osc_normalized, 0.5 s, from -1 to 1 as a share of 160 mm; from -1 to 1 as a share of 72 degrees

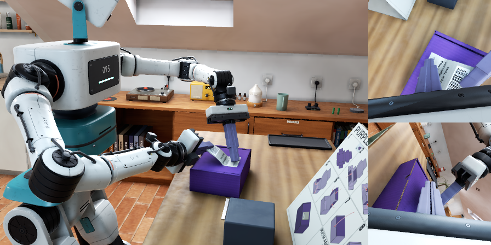R 455 68 956, 36 92 -17, 50 -3 87, 0. L 541 61 930, 27 -43 -86, -85 -52 0, 0. Base. Camera 635 -1014 1350, -22 93 -28, 97 24 2

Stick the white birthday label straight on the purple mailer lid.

[0.006, -0.001, -0.007, 0.000, 0.000, 0.000, 0.78, 0.000, 0.000, 0.000, 0.000, 0.000, 0.000, 1.00, 0.000, 0.000, 0.000]
